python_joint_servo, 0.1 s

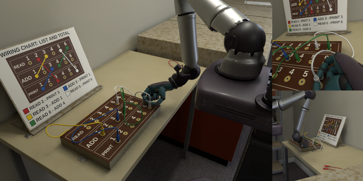R joints 31 68 -2 129 -67 -65 43, 361 36 55, 1 73 -68, 100 -1 0, 1, tips 18 35 106, 19 58 107, 7 45 63, -10 43 56, -22 42 51. Torso joints 794. Base. Camera 4 734 612, 44 -73 -52, -85 -52 0
arm.servo_j([0.549, 1.190, -0.037, 2.252, -1.169, -1.129, 0.743])
arm.gripper.move(0.001)
arm.move_thumb(0.018, 0.035, 0.106)
arm.move_index(0.019, 0.058, 0.107)
arm.move_middle(0.007, 0.045, 0.063)
arm.move_ring(-0.010, 0.043, 0.056)
arm.move_little(-0.022, 0.042, 0.051)
torso.move(0.794)
base.move(0.000, 0.000, 0.000)

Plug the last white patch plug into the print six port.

arm.servo_j([0.549, 1.191, -0.037, 2.253, -1.167, -1.127, 0.743])
arm.gripper.move(0.000)
arm.move_thumb(0.018, 0.036, 0.106)
arm.move_index(0.019, 0.057, 0.107)
arm.move_middle(0.007, 0.044, 0.063)
arm.move_little(-0.021, 0.041, 0.051)
